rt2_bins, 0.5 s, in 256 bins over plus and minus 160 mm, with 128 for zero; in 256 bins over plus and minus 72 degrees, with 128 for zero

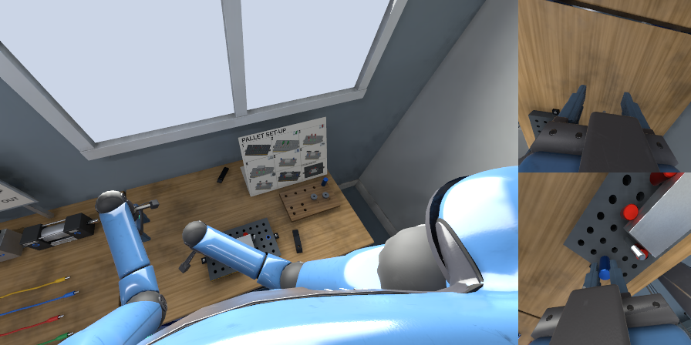R 348 107 66, 0 0 -100, -59 -80 0, 21. L 486 326 122, 0 0 -100, 100 5 0, 66. Base. Camera 100 -19 901, 55 -16 -82, -27 -96 0

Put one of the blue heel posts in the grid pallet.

0 128 128 128 128 128 128 157 128 128 128 128 128 128 76 128 128 128
